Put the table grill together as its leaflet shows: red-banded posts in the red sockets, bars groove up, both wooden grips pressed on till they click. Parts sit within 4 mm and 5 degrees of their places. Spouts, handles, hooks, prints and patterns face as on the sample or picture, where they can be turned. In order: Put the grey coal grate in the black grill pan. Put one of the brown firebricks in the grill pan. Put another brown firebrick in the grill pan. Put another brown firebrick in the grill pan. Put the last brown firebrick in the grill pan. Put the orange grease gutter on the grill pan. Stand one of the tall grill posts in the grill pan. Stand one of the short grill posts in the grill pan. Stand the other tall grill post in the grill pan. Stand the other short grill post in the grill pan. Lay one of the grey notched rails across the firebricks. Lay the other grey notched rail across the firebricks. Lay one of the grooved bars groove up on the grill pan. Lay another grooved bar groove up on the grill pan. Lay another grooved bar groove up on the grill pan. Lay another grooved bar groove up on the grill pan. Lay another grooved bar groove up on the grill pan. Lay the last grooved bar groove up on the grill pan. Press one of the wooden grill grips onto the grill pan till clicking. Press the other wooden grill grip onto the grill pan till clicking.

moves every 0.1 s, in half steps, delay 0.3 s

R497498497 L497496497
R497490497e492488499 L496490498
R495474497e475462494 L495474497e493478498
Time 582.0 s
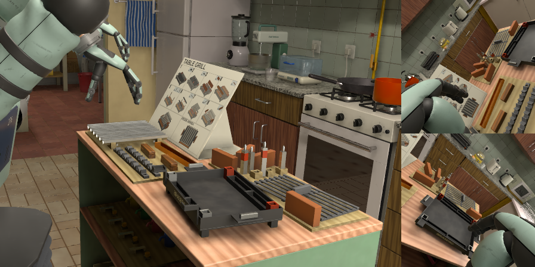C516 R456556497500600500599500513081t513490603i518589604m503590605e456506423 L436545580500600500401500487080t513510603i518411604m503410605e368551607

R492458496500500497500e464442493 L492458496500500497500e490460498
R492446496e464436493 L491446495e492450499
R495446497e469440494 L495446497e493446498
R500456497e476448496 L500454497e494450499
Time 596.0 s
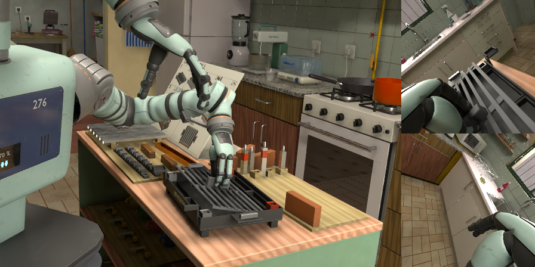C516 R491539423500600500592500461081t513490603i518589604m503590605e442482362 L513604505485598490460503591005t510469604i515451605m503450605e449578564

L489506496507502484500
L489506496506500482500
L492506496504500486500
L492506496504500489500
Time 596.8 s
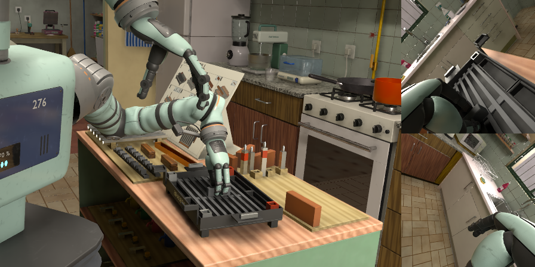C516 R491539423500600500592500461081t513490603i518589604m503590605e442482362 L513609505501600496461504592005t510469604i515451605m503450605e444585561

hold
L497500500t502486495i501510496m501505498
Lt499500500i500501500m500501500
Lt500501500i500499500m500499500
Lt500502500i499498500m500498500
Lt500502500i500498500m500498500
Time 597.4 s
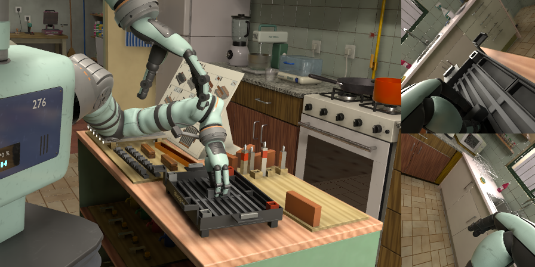C516 R491539423500600500592500461081t513490603i518589604m503590605e442482363 L513610505502600496461504592005t510469604i515451605m503450605e443586560

Lt500503500i500497500m500497500
Lt500504500
Li500499500m500499500
R494496489 L497490500i500502500
R490494475 L497474500t500504501
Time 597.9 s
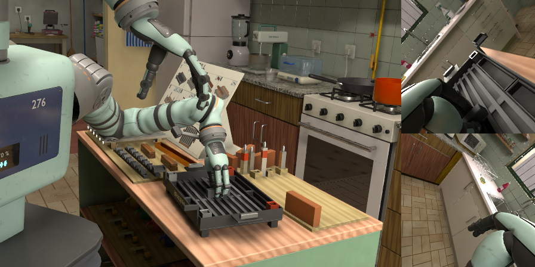C516 R491539423500600500592500461081t513490603i518589604m503590605e442482363 L513610505502600496461504592010t510471604i515448605m503448606e443586560

R484490454 L496450498t501503501i501501500e513474513
R476486432 L496426498t502501501i501499500e521458519
R471482413 L497412497t502500500i502499500e526446523
R468480403 L497408497e529440520
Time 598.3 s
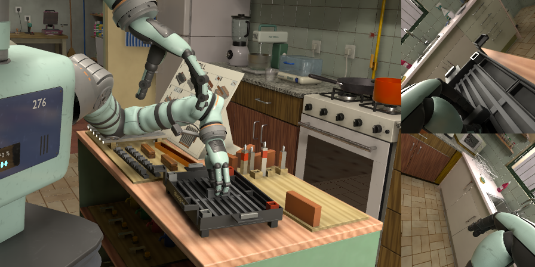C516 R491539420500600500592500461081t513490603i518589604m503590605e441482360 L513607505502600496461504592014t510474604i515448605m503446606e443585561

R467480398 L497410500i501499500m501500500e527438517
R467482398 L497412500t501500500e524442514
R467482401 L497424500e520454509
R467480401 L497444500
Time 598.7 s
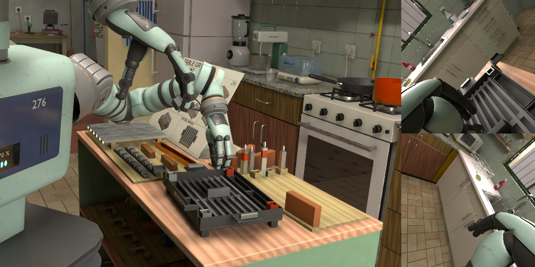C516 R485536403500600500592500461081t513490603i518589604m503590605e430484345 L513590505502600496461504592015t512475604i517448605m503446606e449574565

R467480398 L497468500
R467478398 L497486500
R468480403 L497494500
R471482410
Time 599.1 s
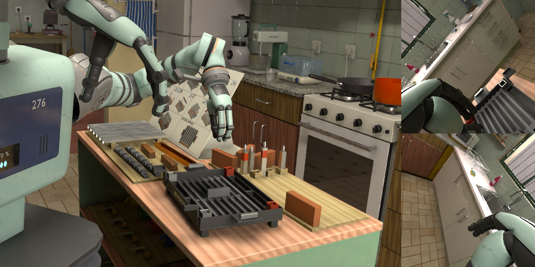C516 R479532381500600501592500461081t513490603i518589604m503590605e412491329 L513575505502600496461504592016t513475604i517447605m504446606e453563568

R478484428
R484488451
R490494472
hold
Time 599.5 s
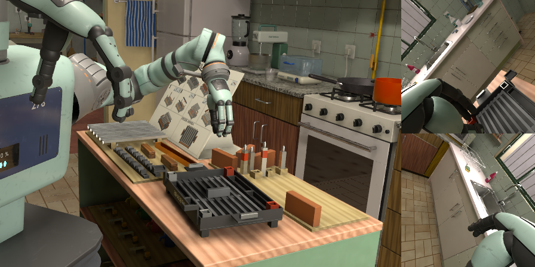C516 R472529360500600501592500461081t513490603i518589604m503590605e396501320 L513573505502600496461504592016t513475604i517447605m504446606e453562568

R497496500
hold
hold
hold
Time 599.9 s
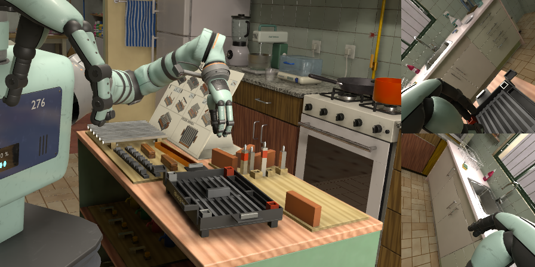C516 R470528353500600500592500461081t513490603i518589604m503590605e391505319 L513573505502600496461504592016t513475604i517447605m504446606e453562568

hold
R496494498 L497498500
hold
hold
hold
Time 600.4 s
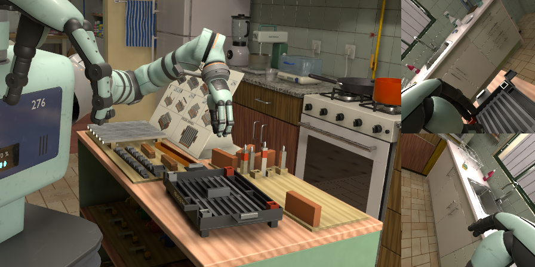C516 R470527353500600500592500461081t513490603i518589604m503590605e391504319 L513573505502600496461504592016t513475604i517447605m504446606e453562568

L498498501
hold
B501500507
B501501518
B502502531
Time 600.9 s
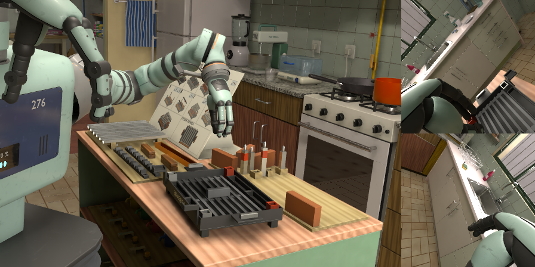C516 R470527353500600500592500461081t513490603i518589604m503590605e391504319 L513573505502600496461504592016t513475604i517447605m504446606e453563568

B503502542
L498498501 B503502553
B503503561
B504504568
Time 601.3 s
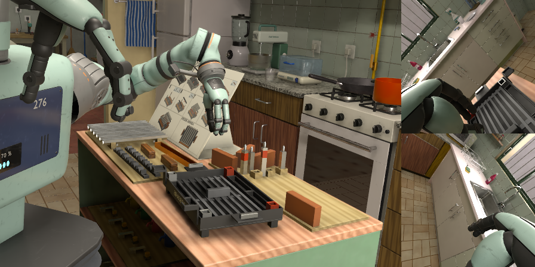C516 R475527356500600500594500466081t513490603i518589604m503590605e398504318 L510573511502600496456504590016t513475604i517447605m504446606e447563570

B505504573
B505503575
R497498500 B505503575
B504504573
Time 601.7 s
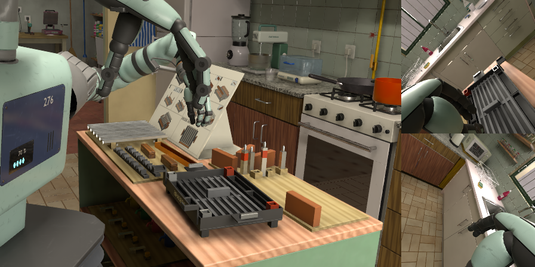C516 R492527370500600500599500483081t513490603i518589604m503590605e423504319 L498573529503600497441504580016t513475604i517447605m504446606e425563576

B504504568
B504503561
B503502553
B502502543
